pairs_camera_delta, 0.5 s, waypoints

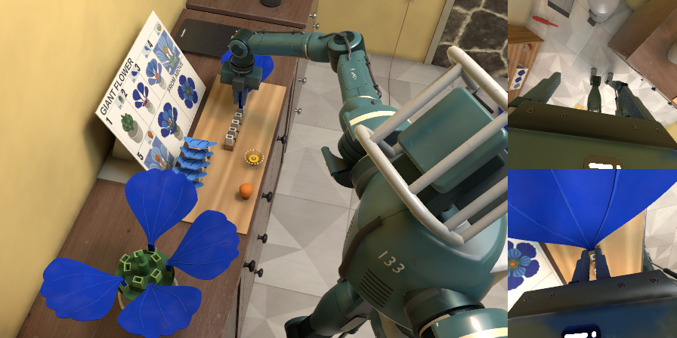R -40 -202 1663, -6 63 78, 97 21 -10, 11. L -32 423 872, -5 63 78, -21 -77 61, 110. Base. Camera 1242, 5 -63 -78

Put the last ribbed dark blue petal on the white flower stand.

R: position x=-1 y=-41 z=-72 rotation rx=+0.0 ry=-0.7 rz=-0.7 grip=-2 | L: position x=+0 y=+0 z=+0 | base forward=+0 left=+0 turn_left=+0.0
